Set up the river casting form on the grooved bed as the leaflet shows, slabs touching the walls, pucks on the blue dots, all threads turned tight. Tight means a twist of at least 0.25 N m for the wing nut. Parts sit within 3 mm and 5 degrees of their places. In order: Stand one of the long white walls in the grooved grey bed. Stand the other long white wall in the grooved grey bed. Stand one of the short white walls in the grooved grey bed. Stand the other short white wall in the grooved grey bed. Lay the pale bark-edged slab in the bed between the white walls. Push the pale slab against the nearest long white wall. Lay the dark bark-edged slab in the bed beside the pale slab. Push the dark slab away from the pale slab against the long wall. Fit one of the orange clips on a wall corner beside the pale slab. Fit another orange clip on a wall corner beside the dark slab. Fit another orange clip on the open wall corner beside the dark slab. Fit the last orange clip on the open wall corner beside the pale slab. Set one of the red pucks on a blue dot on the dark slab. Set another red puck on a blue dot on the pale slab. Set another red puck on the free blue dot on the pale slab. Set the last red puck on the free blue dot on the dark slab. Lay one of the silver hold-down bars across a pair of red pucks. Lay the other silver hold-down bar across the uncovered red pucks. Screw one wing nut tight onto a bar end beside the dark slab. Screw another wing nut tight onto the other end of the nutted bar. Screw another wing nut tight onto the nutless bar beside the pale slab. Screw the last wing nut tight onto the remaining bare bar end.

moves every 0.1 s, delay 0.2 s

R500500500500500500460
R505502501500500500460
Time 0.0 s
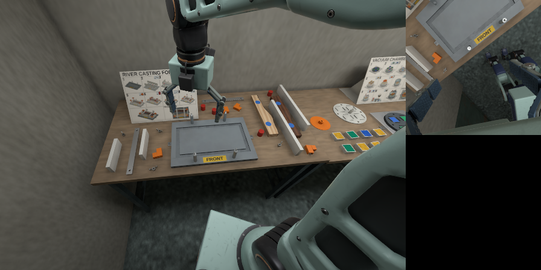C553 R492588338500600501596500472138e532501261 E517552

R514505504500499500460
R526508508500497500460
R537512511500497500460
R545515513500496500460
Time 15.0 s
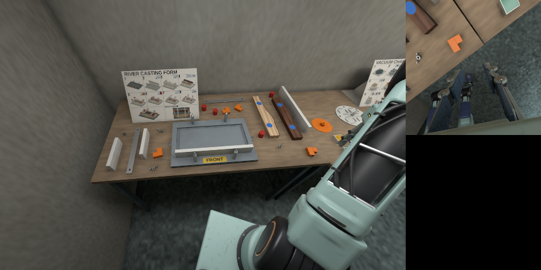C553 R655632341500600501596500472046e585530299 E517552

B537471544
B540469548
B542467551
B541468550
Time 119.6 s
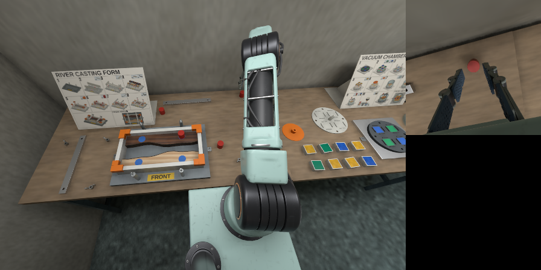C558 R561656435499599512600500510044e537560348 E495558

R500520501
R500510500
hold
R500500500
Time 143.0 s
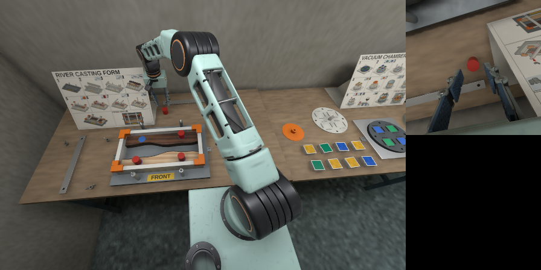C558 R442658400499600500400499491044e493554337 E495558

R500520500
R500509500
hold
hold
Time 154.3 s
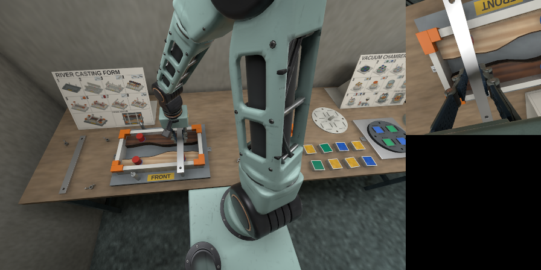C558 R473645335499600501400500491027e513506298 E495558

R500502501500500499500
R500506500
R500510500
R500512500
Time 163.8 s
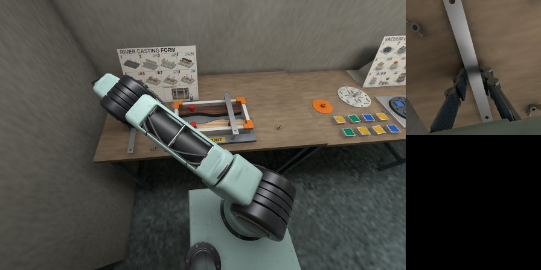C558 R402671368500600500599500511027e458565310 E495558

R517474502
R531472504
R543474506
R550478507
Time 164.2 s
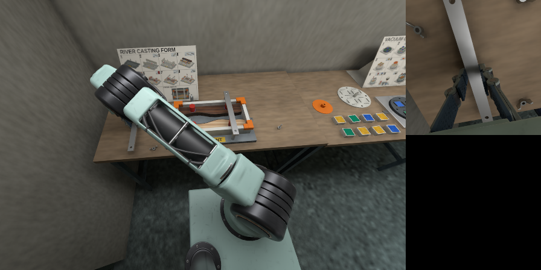C558 R410662369499600501599501511027e462553309 E495558

R553480507
R553480507499501499500e522469498
R553480507
R552480506
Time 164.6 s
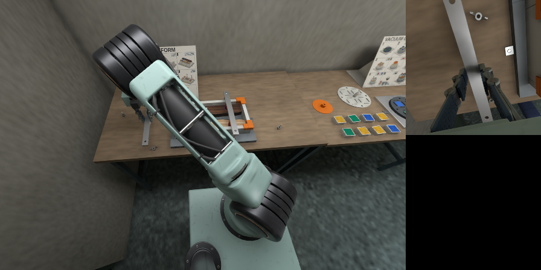C558 R432653372499600501599501511027e472537308 E495558

R552481507
R551481507
R552480507500501499500
R553480507
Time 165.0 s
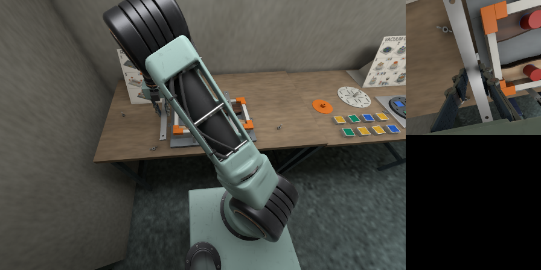C558 R452647375499600500599501511027e480529308 E495558

R552481507
R549484507
R539496505
R528509503500501500500
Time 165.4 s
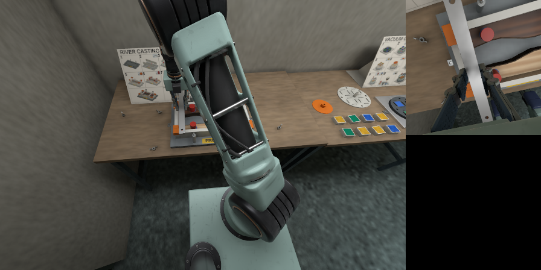C558 R477638379500600501599500510027e495518308 E495558

R515518502
R505518501
R500510500
hold
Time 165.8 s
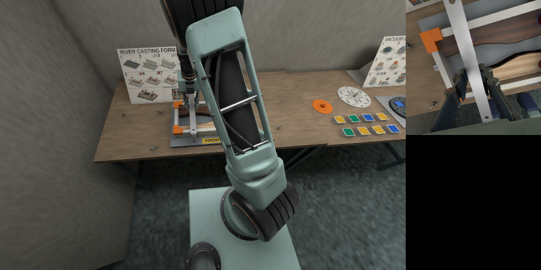C558 R485644380499600501600500509027e497520311 E495558

hold
R500499500
hold
R500501500
R500503500
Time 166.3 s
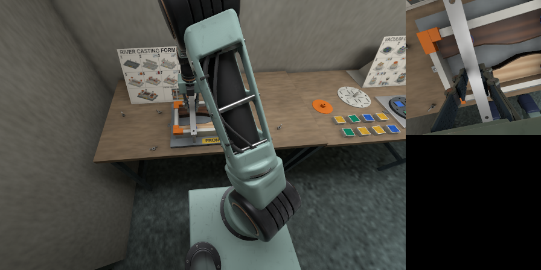C558 R485645380500600501600500509027e497520311 E495558

R500507500
R500510500e495506504
R500512500e495507505
R499512500e497506505
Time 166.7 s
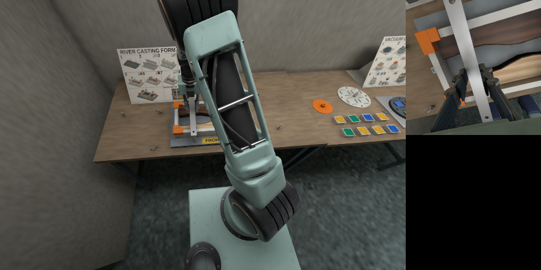C558 R485648380500600501600500509027e496522313 E495558

R500507500e498504504
hold
hold
hold
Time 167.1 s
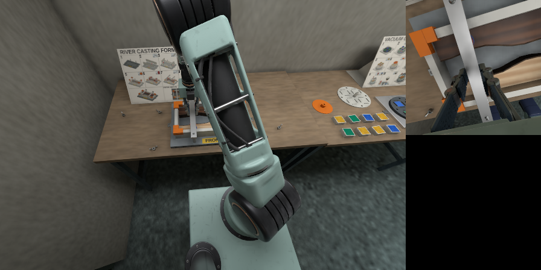C558 R485651380500600501600500509027e495523314 E495558

R500501500500500500519
hold
hold
hold
hold
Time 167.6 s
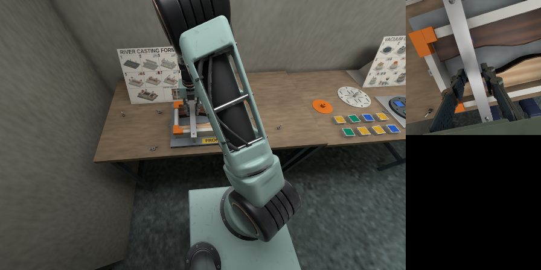C558 R485651380500600501600500509042e495523314 E495558

hold
R500495500
R499485500500499500500
R488479504500495500500
R471481511500490500500
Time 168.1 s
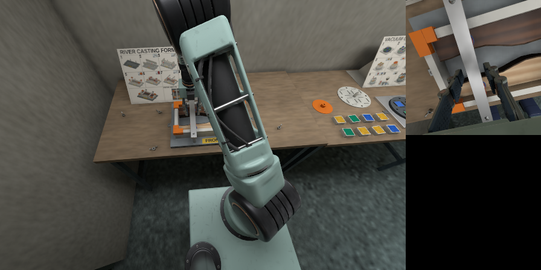C558 R485651380500600501600500509047e495523314 E495558

R455488517500485500500
R448496521500481500500
R444499522500479500500
R444500522500479500500
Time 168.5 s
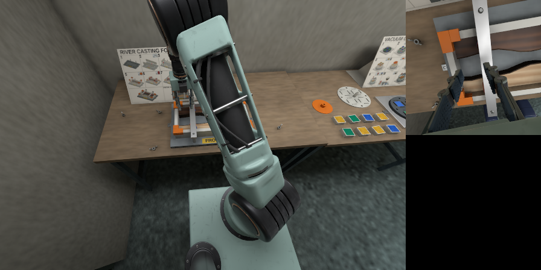C558 R473643384500600501597500523047e493524313 E495558

R443502521500480500500
R444505522500480501500
R450513519501482501500
R466524515501488501500
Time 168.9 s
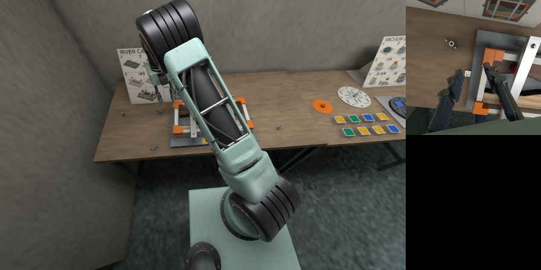C558 R446643394501600499584500555047e482543323 E495558

R480529508501493501500
R493525504
R499516501
hold
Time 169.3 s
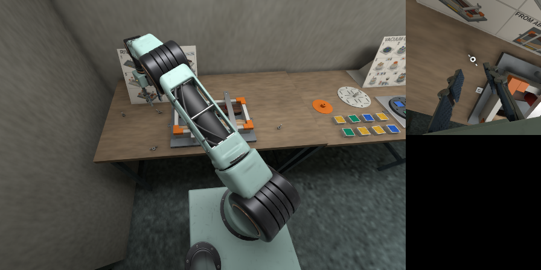C558 R433653399501600500573500568047e477558328 E495558

R501501501
hold
hold
R500509500500501500490
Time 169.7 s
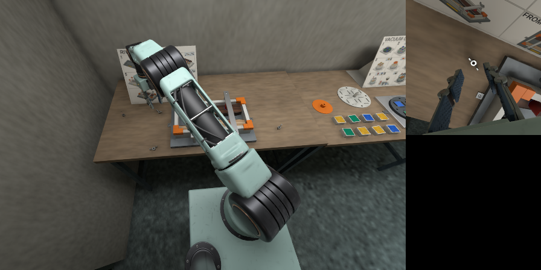C558 R433656399500600500573500568047e477558328 E495558

R500519500500502500500
R500529500
R500531500
R500526500
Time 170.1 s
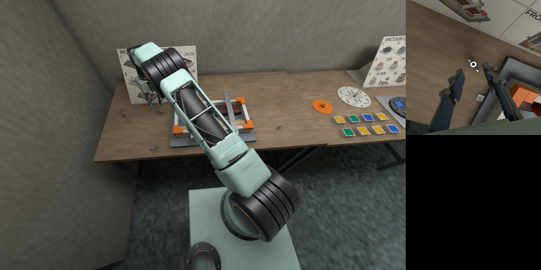C558 R433660399500600500574500567038e477560329 E495558

R500519500
R500509501
R500503500
hold
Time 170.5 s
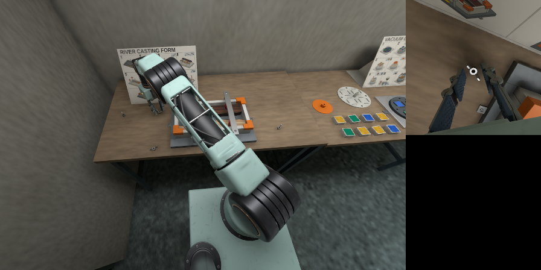C558 R433671399500600500575500567037e476568331 E495558

hold
hold
hold
R500500500500501500464
hold
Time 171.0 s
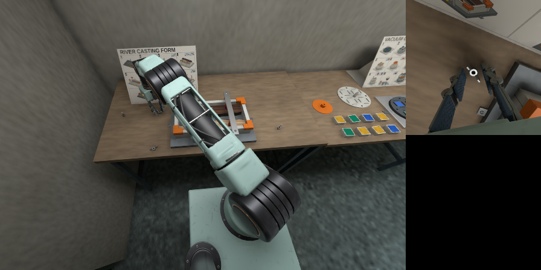C558 R433671399500600500575500567037e476567331 E495558

hold
hold
hold
hold
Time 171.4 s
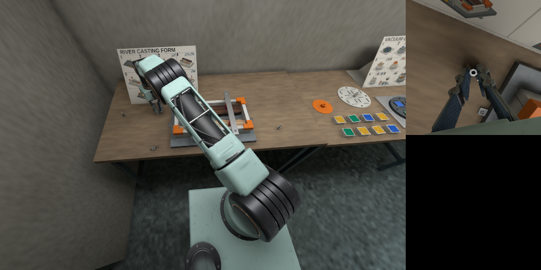C558 R433671399500600500575500566015e476567331 E495558

hold
hold
R500495500
R500486500e499492497
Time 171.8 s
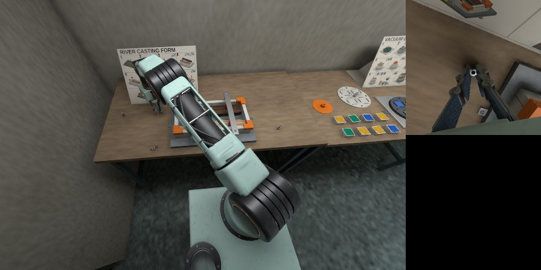C558 R433671399500600500575500566014e476567331 E495558

R500473500e500484494
R500460500e502478493
R505452501500497500500e506473494
R511449502500492500500
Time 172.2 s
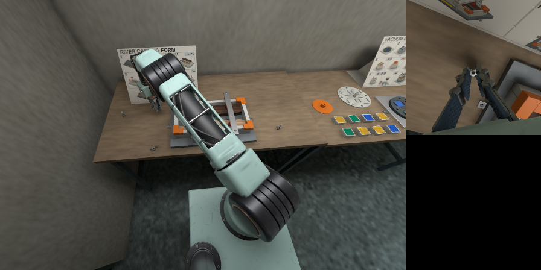C558 R433660399500600501575500566014e476560328 E495558

R524453504499484500500
R538466506499475500500
R550480508499467500500
R554492509500464500500
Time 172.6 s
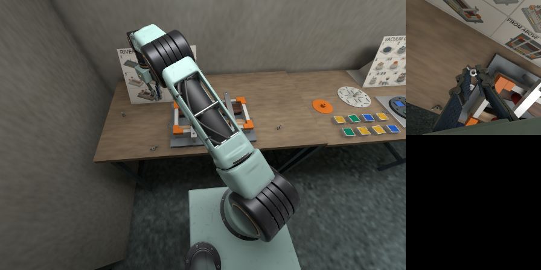C558 R443641401499600501557500582014e484546327 E495558

R556498509500462499500
R557500509500462499500
R556500510500462499500
R556500509500462500500
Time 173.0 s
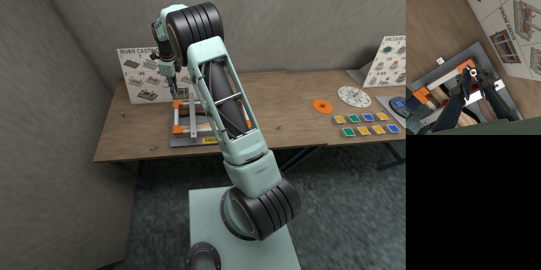C558 R467639405500600501505499600014e499537329 E495558

R557500509500461500500
R557500509500461500500e533494505
R556500510500462500500
R557500509500461499500
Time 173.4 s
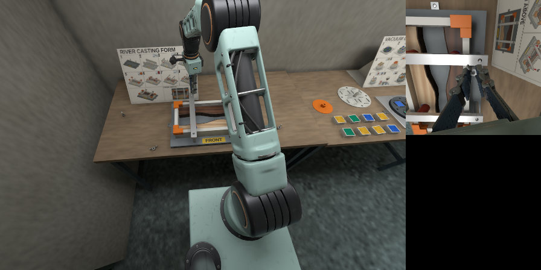C558 R491639409499600501450499587014e514533332 E495558

R557500509500461499500
R555500509500462500500
R554501509500463500500
R550502509500466500500
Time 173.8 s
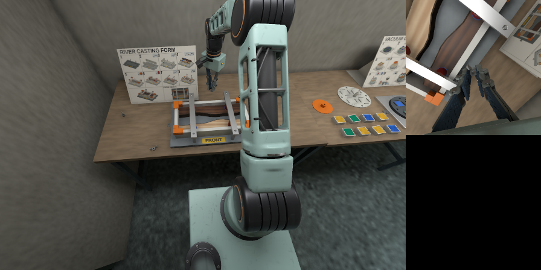C558 R516639414500600501411500546014e530534334 E495558

R536507506500475500500
R517514503501488500500
R504514501501496499500
hold
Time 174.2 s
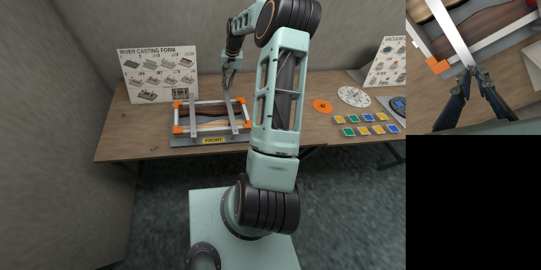C558 R532642416499600501401499511014e540537336 E495558

hold
R500500500
hold
hold
R500502499499497501500
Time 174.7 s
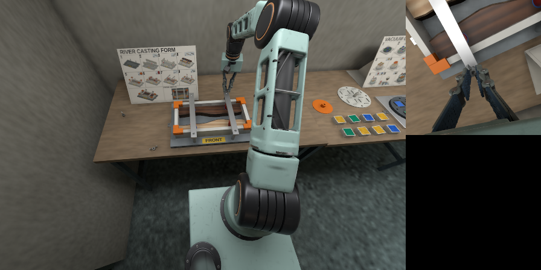C558 R532644416500600501401500510014e540538336 E495558

R500505499499494501500
R500506500500495500500e506504502
R500505500e506503501
R500503500
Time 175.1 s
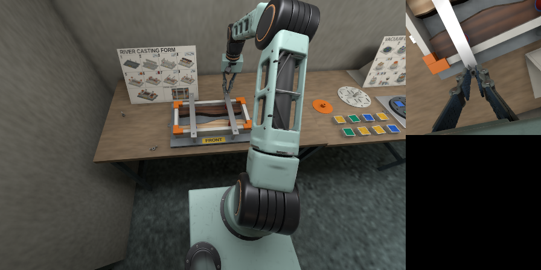C558 R532646416500600500400500504014e542539337 E495558

hold
hold
R500501500500515500500
R500501500500531500500
R500501500500544500500
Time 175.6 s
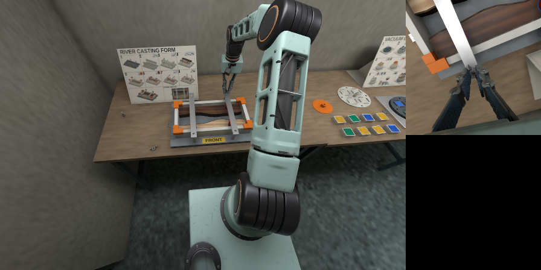C558 R532646416500600501400500506014e542539337 E495558

R500501500500553500500
R500501500500557500500
R500501500500557500500
R500501500500557500500
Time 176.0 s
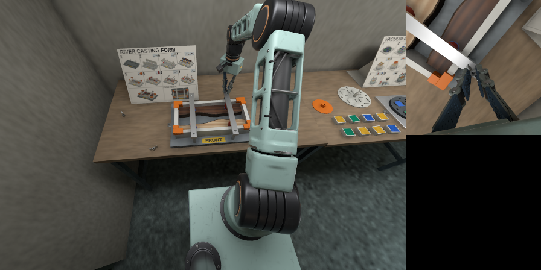C558 R532646416500600501427499569014e537538337 E495558

R500501500499557500500
R500501500499558500500
R500501500500559500500
R500501500500557500500
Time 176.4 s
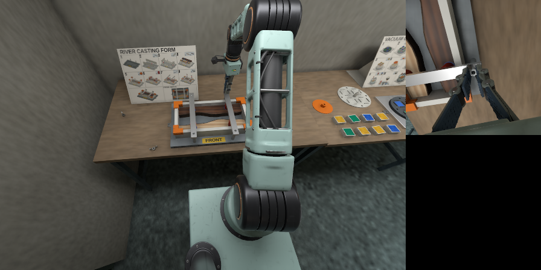C558 R532646416500600501493499600014e532538337 E495558

R500501500499557500500
R500501499499557500500e481504501
R500501499499558500500
R500501499499558500500
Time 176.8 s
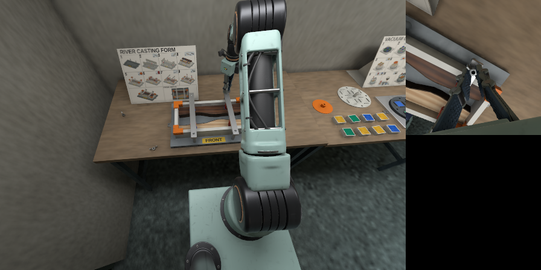C558 R532646417499600501572500570014e526538337 E495558

R500501499499557500500
R500501499499558500500
R500501499499556500500
R500501499499556500500
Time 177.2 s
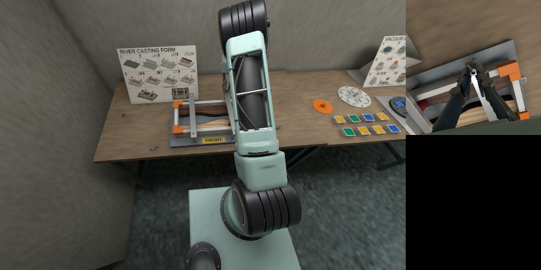C558 R532646417499600501599501489014e519540337 E495558

R500501499499558500500
R500501499499558500500
R500501499499558500500
R500501499499558500500e484510502
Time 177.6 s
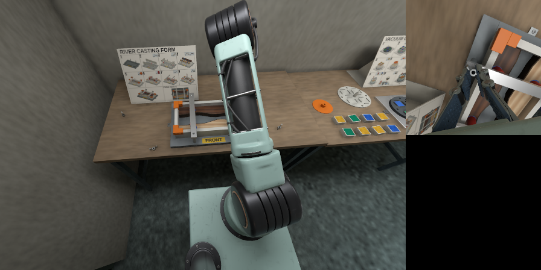C558 R532646416499600501549501413014e512542338 E495558

R500501499499557500500
R500501499499558500500
R500501500499557500500
R500501500499557500500
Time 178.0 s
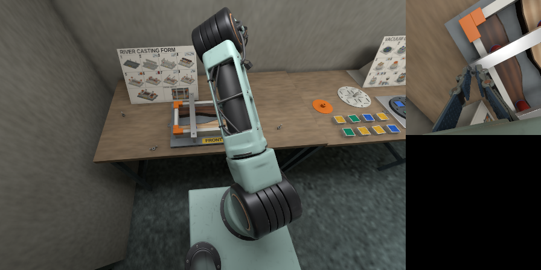C558 R532647416499600501464500407014e506546338 E495558

R500501500499557500500
R500501500499557500500
R500501500499556500500e488513501
R500501500499547499500
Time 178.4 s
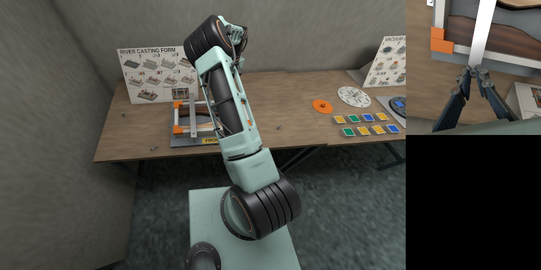C558 R532647416499600501410499456014e502549338 E495558

R500501500499537499500
R500501500500521500500
hold
hold
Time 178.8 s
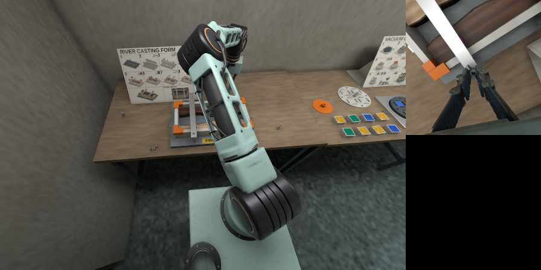C558 R531647416499600500404499529014e498553339 E495558

R500501500500500500540
hold
hold
hold
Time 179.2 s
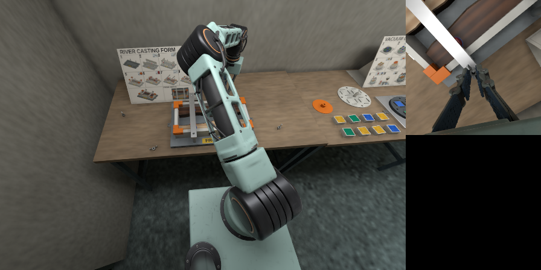C558 R531647416499600500405499532017e498553339 E495558

hold
hold
R500500500500497500500
R500500500500485500500
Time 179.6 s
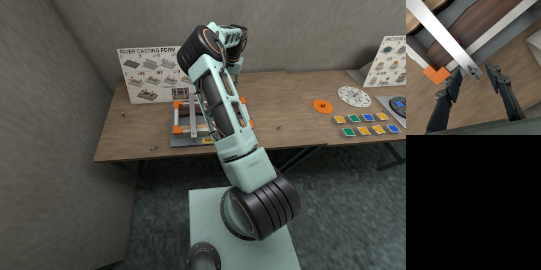C558 R531647416499600500405499532054e498553339 E495558

R501500500500470500500
R500500500500456500500
R500500500500447500500
R500500501500442500500
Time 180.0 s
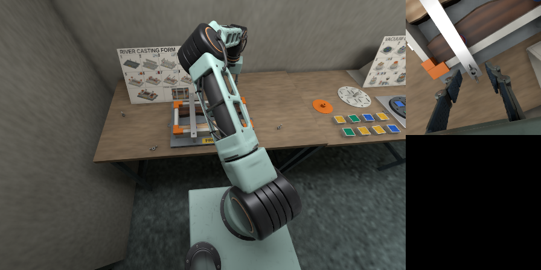C558 R532647416499600500400499501054e500551339 E495558

R501500500500441500500e509492499
R500500500501440500500
R500499500500442500500
R500499500500441500500
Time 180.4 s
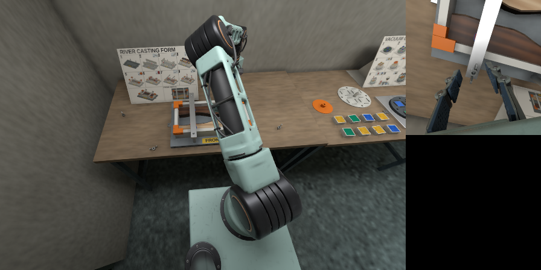C558 R532647416500600500434500425054e504547338 E495558

R500500500500441501500
R500500499500441501500
R500499500500441500500e511494500
R500500500500442500500
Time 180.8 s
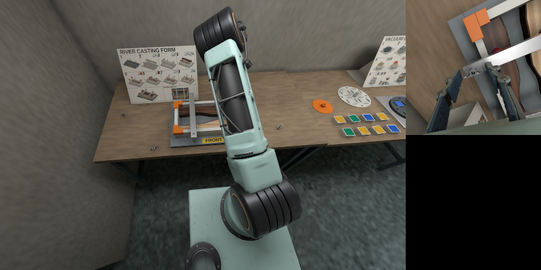C558 R532647416499600500517500401054e511543338 E495558

R499500501500442500500
R501500500500441500500
R500500500500441500500
R500500500500441501500
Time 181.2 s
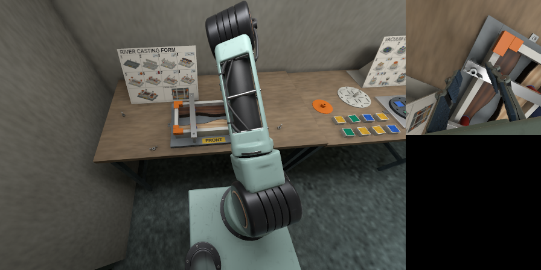C558 R532647416500600500587500450054e516541338 E495558

R500500500500442501500
R500500500500442500500e512497499
R500500500500441500500
R500500500500441500500
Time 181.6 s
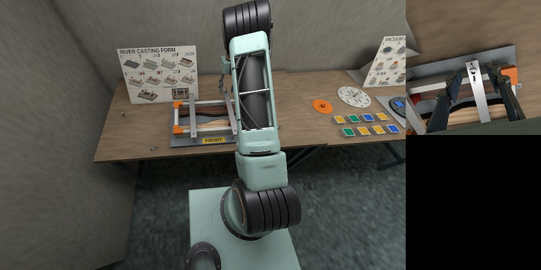C558 R532647416499600500597501525054e522539338 E495558

R500500500500442500500
R500500500500441500500
R500500500500441501500
R500500500500440501500e514499499
